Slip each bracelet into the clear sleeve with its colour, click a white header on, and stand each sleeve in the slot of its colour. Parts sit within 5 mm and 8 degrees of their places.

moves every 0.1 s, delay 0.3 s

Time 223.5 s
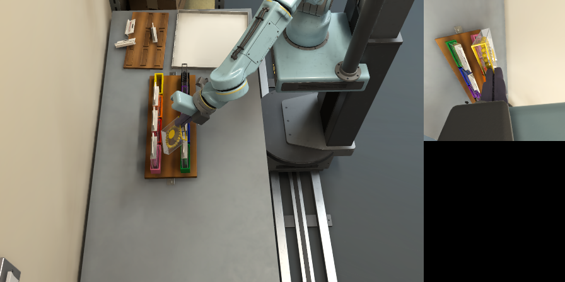C558 R475764434438578489423437491001e554694501

R480492551502502486500
R480497551502502485500
R480501551502502485500
R480507551502502485500
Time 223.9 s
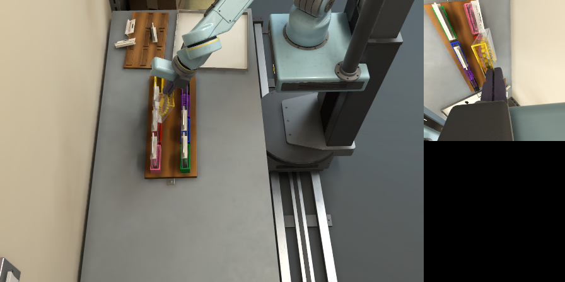C558 R467758456456589492411455493001e545689516

R480513550503503485500
R481521547503503486500
R483528544502502488500
R485536538502502490500
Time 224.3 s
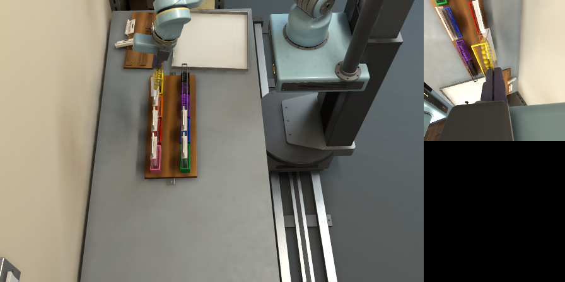C558 R459759478477597496403477495001e534690526

R488542531502501491500
R491546522501501493500e479518501
R494543514501501496500e483517498
R498533506
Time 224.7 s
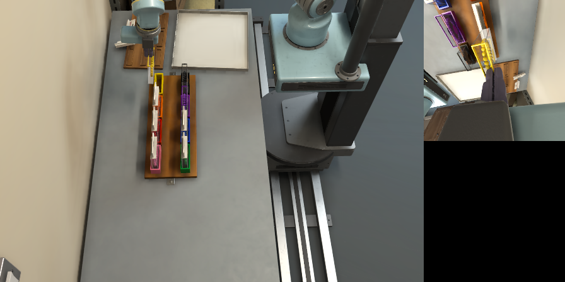C558 R452772496494600499400494498001e523697532

R501527500
R502519494
hold
hold
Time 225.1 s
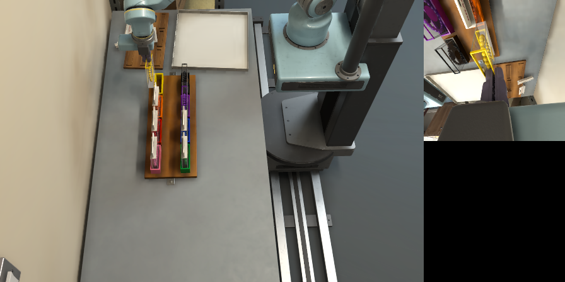C558 R449786504500600500400500499002e517701532

R503509487
R504509487500500500500
R506512487506500500500
R509514487513500501500
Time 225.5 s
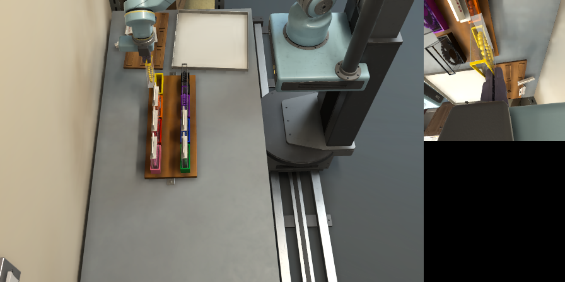C558 R449788505500600501400500498001e517702532

R513517486521500502500
R516518485525499503500
R513514487522499503500
R511512486515499501500
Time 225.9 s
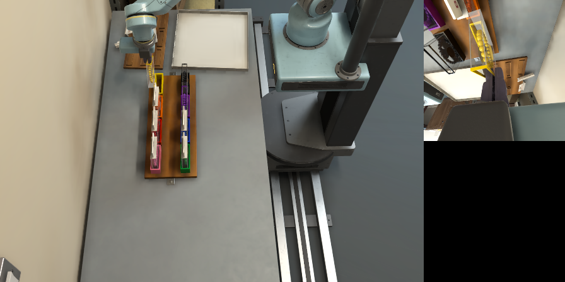C558 R450789506498599516400498499002e519704524

R508515485509498500500
R506520485
R506528485
R506534484
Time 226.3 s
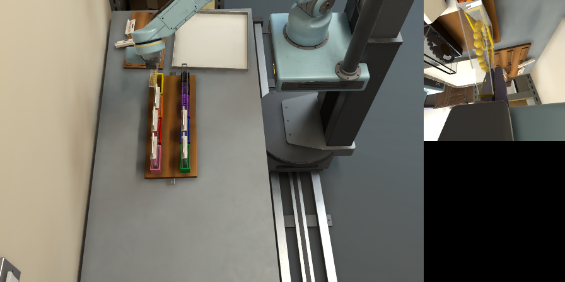C558 R454792506495591540400495499002e522707514

R507537484
R499501496502500500500
hold
hold
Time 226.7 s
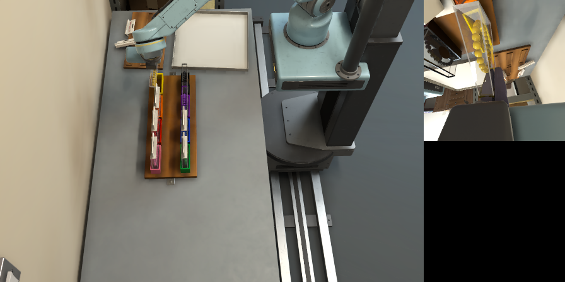C558 R453794507494594534400493500001e520707517

hold
hold
R498502497
R494502499
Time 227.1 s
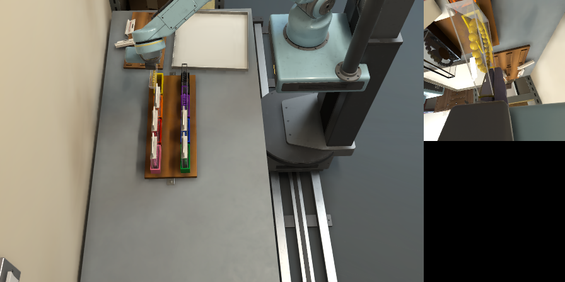C558 R453793506494593536400493500001e521706516

R492501501
R491497505501500499500
R493493511501501498500
R495491515502502497500
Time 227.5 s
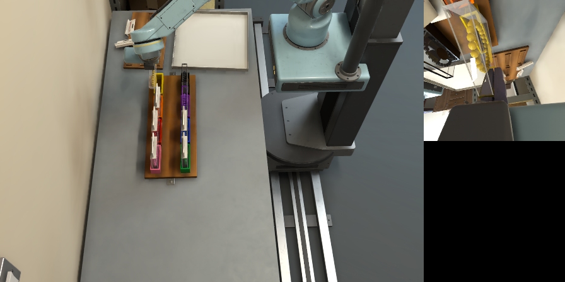C558 R451794506494593537400494499001e520708516

R496488517502502497500
R498488517503505497500
R502487515503513497500
R507486513503522497500
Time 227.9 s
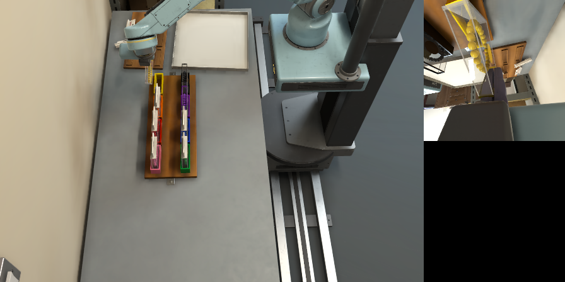C558 R448791511498592539400497501001e518708519

R510486511503528498500
R511486509503531499500
R511488507503532499500
R511492505502531499500
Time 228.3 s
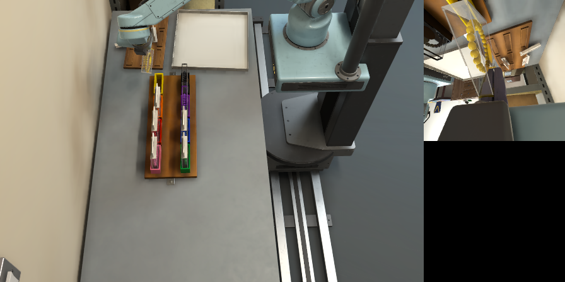C558 R450785518511590541403501525001e516709520

R511496502501532499500
R510497501501532499500
R509499500500532499500
R509499499500531500500
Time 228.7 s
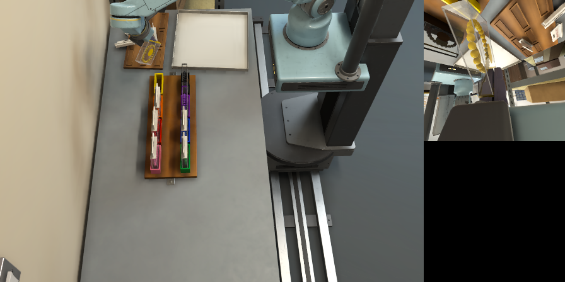C558 R455780520531589534425500567001e515710522

R509498499500531500500
R508498499500530499500e502496502
R506499499500524499500
R504500499500516500500
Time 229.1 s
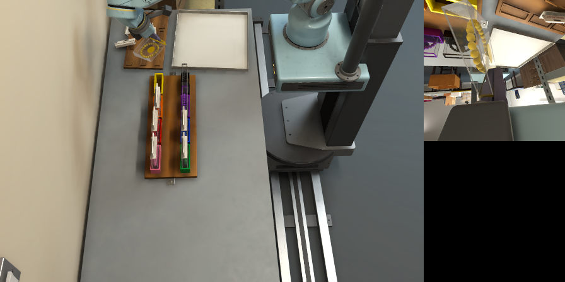C558 R459779520544588517465500594001e514710524

R502500500500508500500
hold
hold
hold
